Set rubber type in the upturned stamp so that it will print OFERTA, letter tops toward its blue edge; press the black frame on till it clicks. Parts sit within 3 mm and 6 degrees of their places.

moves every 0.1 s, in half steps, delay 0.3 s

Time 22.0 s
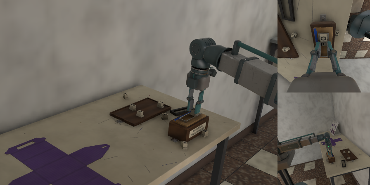C523 R563646560500600500576500435019e579592540

hold
hold
R502502501500500500515
hold
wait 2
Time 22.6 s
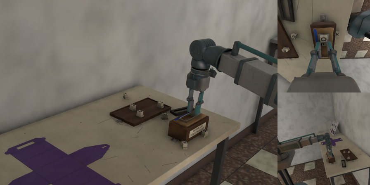C523 R563647560500600500576500435019e579593541

R498500499
hold
R498486499
R498460499
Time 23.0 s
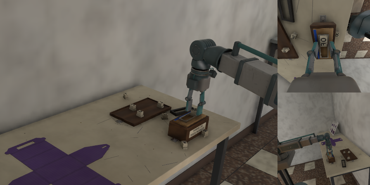C523 R563647560500600500576500435034e579593541

R486444512500488500500
R466444535500468500500
R439470561500440500500
R418506583500412500500
R408542595500392500500
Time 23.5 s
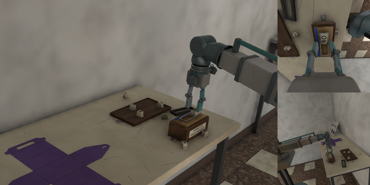C523 R563642560500600500576501435034e578589541

R405566596501382498500
R419580584500394500500
R442584559500422500500
R466570535502454501500
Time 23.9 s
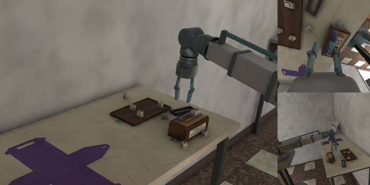C523 R551641572500600500596500472034e567587553

R485542516502478501500
hold
hold
hold
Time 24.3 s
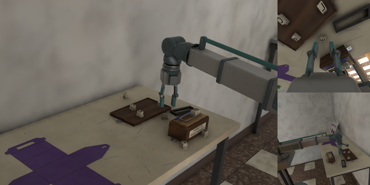C523 R540654583500600500598500521034e556598564

hold
R498518499
R498534499
R498546499500498500500
R498544499
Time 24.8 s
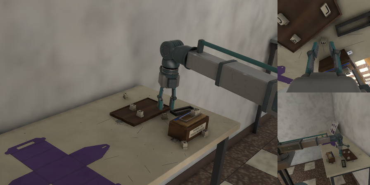C523 R540656584500600500597500524034e556600564

R498530499
hold
hold
R500502500
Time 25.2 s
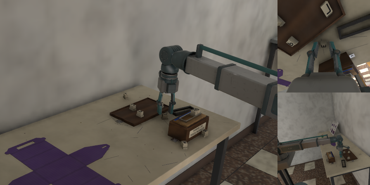C523 R540662584500600500597500525034e555605564

hold
hold
R500500500500500500480
hold
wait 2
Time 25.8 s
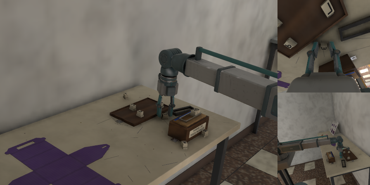C523 R539664584500600500597500525034e555607564

hold
hold
hold
R500500500500500500494
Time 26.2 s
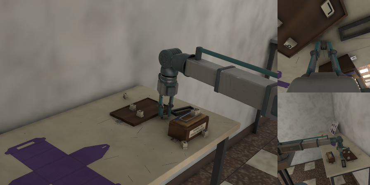C523 R539664584500600500597500525019e555607564

R504484495500490500500
R510458488500472500500
R517436478500446500500
R525430468500418500500
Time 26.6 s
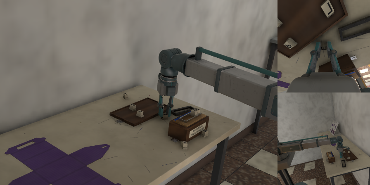C523 R539664584500600500597500525019e555607564

R529434461500396500500
R533442456500384500500
R535446454500380500500
R538450453500380500500
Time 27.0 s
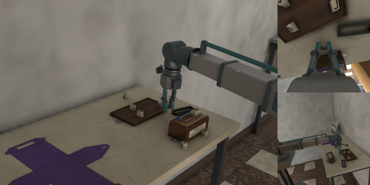C523 R542655580500600500584500554019e558600562

R538452451500380500500
R539454449501380498500
R539458447501378498500
R542462446501378498500
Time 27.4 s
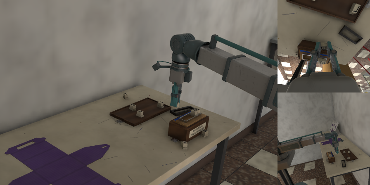C523 R548646573499600500533500594019e563592554

R545478443498382499500
R545498443500388500500
R538522451500408500500
R525542468500438500500
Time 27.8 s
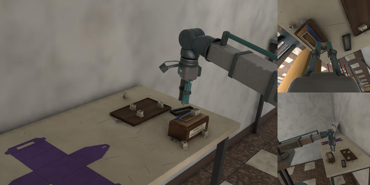C523 R554639564500600500466500594019e569586546

R511544485
hold
R500514500500496500500
R500504500
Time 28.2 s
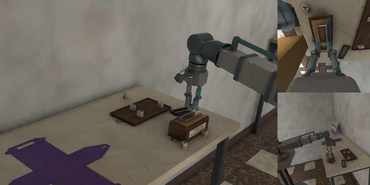C523 R560642557500600500427500568019e576588538

hold
hold
hold
R500502500
R502504501
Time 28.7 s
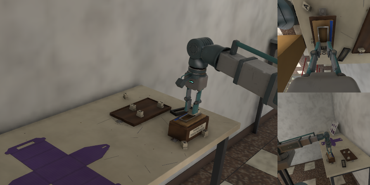C523 R560645557500600500424500565019e576591538

R502508501
R502512501
R500514500
R499512502
R501510503
hold
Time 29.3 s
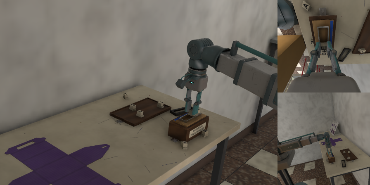C523 R560646557500600500424500565019e576592538

R501504503
hold
hold
R500502500500500500515
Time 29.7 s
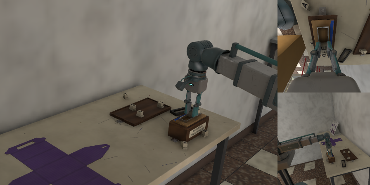C523 R561648557500600500424500565019e577594538

hold
hold
R500500500
hold
hold
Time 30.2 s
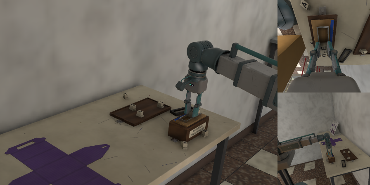C523 R561648557500600500424500565026e577594538

R500486500
R500460500
R508444496500514500500
R523442493500536500500
R538460487500566500500
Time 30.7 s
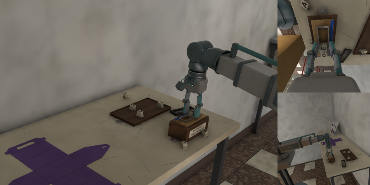C523 R561648557500600500424500565034e577593538

R547482485500590500500
R549504484500608500500
R548520486500616500500
R544532486500620500500
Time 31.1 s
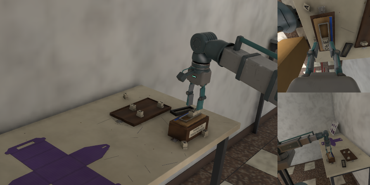C523 R563639556500600500436500577034e579586537

R537540488498620499500
R530546491498620499500
R525550493500620500500
R518556495500606500500
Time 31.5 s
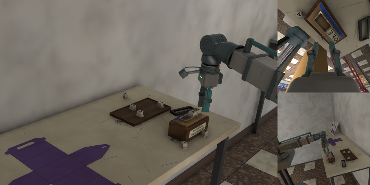C523 R571641554500600500493499600034e586588534

R512560495500584500500
R505552497500554500500
R503534499
R500516500500512500500
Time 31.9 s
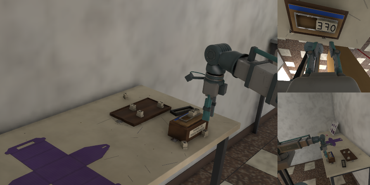C523 R576649552500600500555500583034e590595532

hold
hold
hold
R500516500
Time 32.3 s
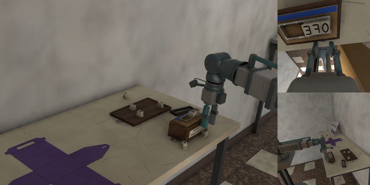C523 R576656552500600500573500568034e591600532

R499532497
R499544497
R499544497
R501530498
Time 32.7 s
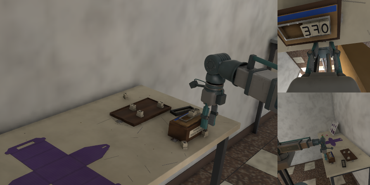C523 R576657552500600500574500568034e591601532

R500516500
hold
hold
hold
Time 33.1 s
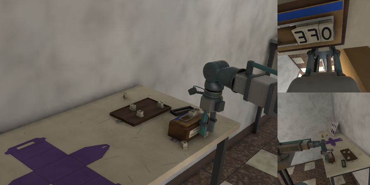C523 R576664552500600500574500568034e591606532

R500500500500500500480
hold
hold
hold
hold
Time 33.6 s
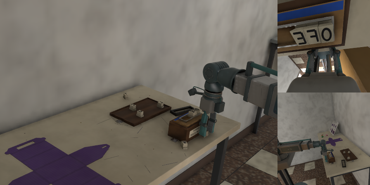C523 R576664552500600500574500568034e591607532

hold
R500496500
R500476500500500500494
R500452500
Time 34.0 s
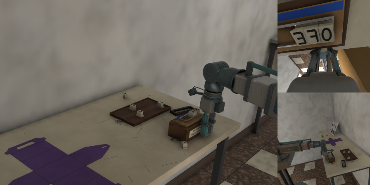C523 R576664552500600500574500568019e591607532

R500428500
R500414500
R498406499500504500500
R494402500500514500500
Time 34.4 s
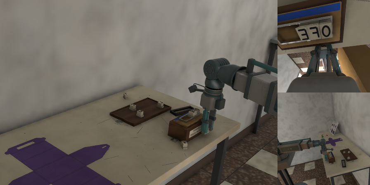C523 R576660552500600500574500568019e591604532

R479410502500548500500
R461422505500582500500
R446440506500608500500
R439454506498620499500
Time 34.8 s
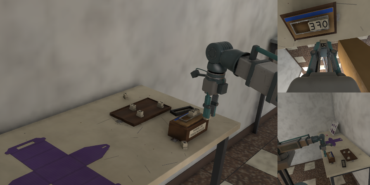C523 R576644552500600500576500564019e591592532

R435472507498624499500
R433492506500626500500
R444522506500624500500
R457546503500614500500
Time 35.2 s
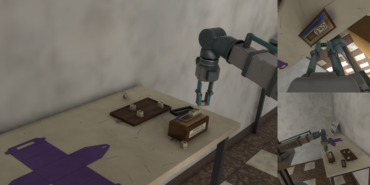C523 R567634553500600500599500512019e584583533

R476562503499586502500
R487562500499552502500
R496544501
R498524499502510501500
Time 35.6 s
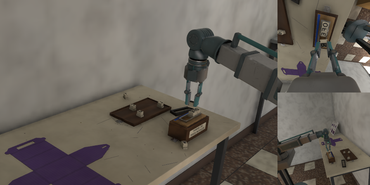C523 R559638554501600500585499448019e575584535

hold
hold
hold
hold
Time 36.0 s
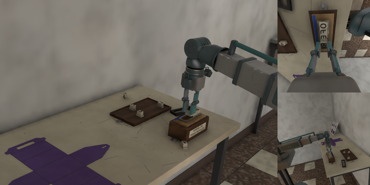C523 R558645554500600500576500435019e574591535

R502500501
R502502501
R502506501
R502510501
R502514501
R501514503
R501512503
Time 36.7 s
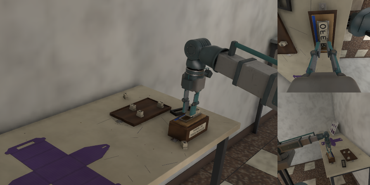C523 R558646554500600500576500434019e574591535

R501508503
hold
hold
hold
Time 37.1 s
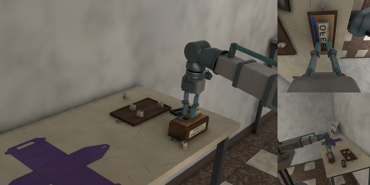C523 R558648554500600500576500434019e574593535

R499502502498500499515
hold
hold
R500500500
R501494498
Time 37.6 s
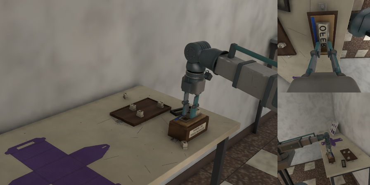C523 R558648554500600500576500434022e575594535

R500466500502496501500
R497432503502490501500
R484396518502470501500
R470376535500450500500
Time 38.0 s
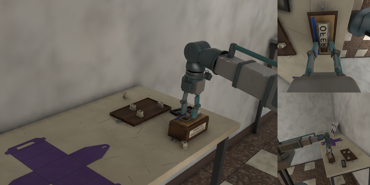C523 R558648554500600499576500435034e574594536

R450378560500424500500
R433390582500406500500
R417412600500392500500
R407432611500388500500
